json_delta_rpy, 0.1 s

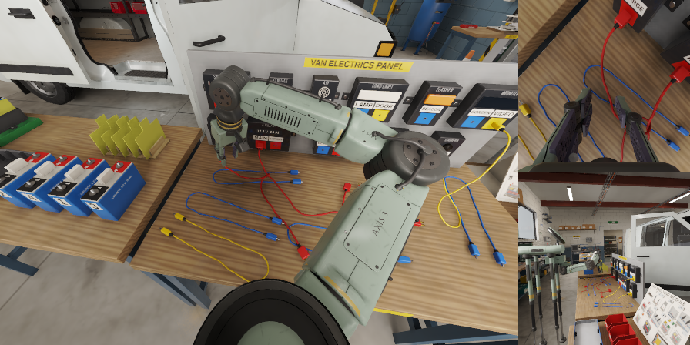R 681 175 130, 21 18 -96, 68 -73 1, 36. Base. Head 8 46. Camera 236 12 531, 69 10 -72, 15 -99 0

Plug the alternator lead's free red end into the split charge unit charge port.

{"arm": {"position": {"x": -13.1, "y": -14.6, "z": 0.4}, "rotation": {"roll": 0.0, "pitch": 0.0, "yaw": 8.1}}}
